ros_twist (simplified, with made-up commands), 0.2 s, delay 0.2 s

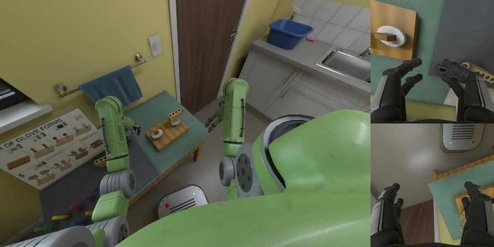R 381 -342 218, 0 0 -100, 0 100 0, 126, tips 18 -74 147, 18 74 147, -18 74 147, -18 -74 147. L 522 144 163, 0 -1 -100, -51 86 -1, 41, tips 19 28 146, 18 -29 147, -18 -29 146, -18 28 147. Base. Camera 98 -26 803, 51 -20 -84, -36 -93 0

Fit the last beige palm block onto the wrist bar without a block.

right_twist: {linear: {x: 0.000, y: 0.000, z: 0.000}, angular: {x: 0.00, y: 0.00, z: 0.00}}
right_gripper: {position: 0.126}
right_thumb: {thumb_x: 0.000, thumb_y: 0.000, thumb_z: 0.000}
right_index: {index_x: 0.000, index_y: 0.000, index_z: 0.000}
right_middle: {middle_x: 0.000, middle_y: 0.000, middle_z: 0.000}
right_ring: {ring_x: 0.000, ring_y: 0.000, ring_z: 0.000}
left_twist: {linear: {x: -0.023, y: 0.112, z: -0.018}, angular: {x: 0.04, y: 0.02, z: 0.76}}
left_gripper: {position: 0.041}
left_thumb: {thumb_x: 0.000, thumb_y: 0.000, thumb_z: 0.000}
left_index: {index_x: 0.000, index_y: 0.000, index_z: 0.000}
left_middle: {middle_x: 0.000, middle_y: 0.000, middle_z: 0.000}
left_ring: {ring_x: 0.000, ring_y: 0.000, ring_z: 0.000}
cmd_vel: {linear: {x: 0.000, y: 0.000}, angular: {z: 0.00}}
